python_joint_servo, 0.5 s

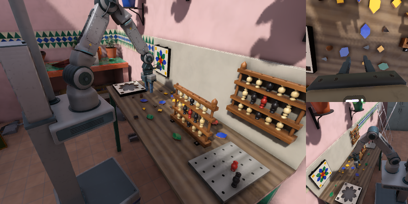R joints -13 28 -18 123 18 28 -19, 488 -19 120, 6 -1 -100, 1 -100 1, 39. Torso joints 557. Base. Camera -128 -800 564, 56 68 -48, 77 -64 1
arm.servo_j([-0.226, 0.496, -0.316, 2.143, 0.309, 0.484, -0.326])
arm.gripper.move(0.039)
torso.move(0.557)
base.move(0.000, 0.000, 0.000)

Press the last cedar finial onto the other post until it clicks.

arm.servo_j([-0.419, 0.640, -0.272, 2.019, 0.320, 0.525, -0.135])
